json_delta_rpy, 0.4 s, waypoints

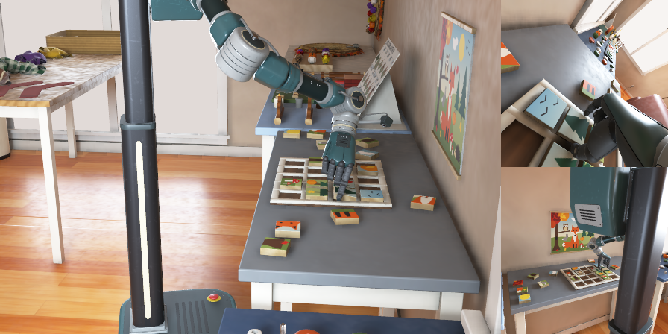R 391 -454 30, -14 5 -99, -27 -96 -1, 38, tips 15 11 125, 15 83 126, 6 45 63, -10 43 56, -22 42 51. Base. Camera -54 -1941 589, 14 94 -31, 99 -15 0

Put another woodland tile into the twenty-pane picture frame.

{"arm": {"position": {"x": 1.1, "y": 1.1, "z": 6.7}, "rotation": {"roll": -0.1, "pitch": 0.0, "yaw": 0.0}, "grip": 0.23, "thumb": {"thumb_x": 1.1, "thumb_y": 10.2, "thumb_z": -1.0}, "index": {"index_x": 1.0, "index_y": -10.1, "index_z": -1.0}, "middle": {"middle_x": 0.1, "middle_y": -1.4, "middle_z": 4.8}, "ring": {"ring_x": 0.1, "ring_y": -2.9, "ring_z": 4.0}, "little": {"little_x": 0.8, "little_y": -2.9, "little_z": 4.2}}, "base": {"forward": -0.2, "left": -0.6, "turn_left": 0.0}}
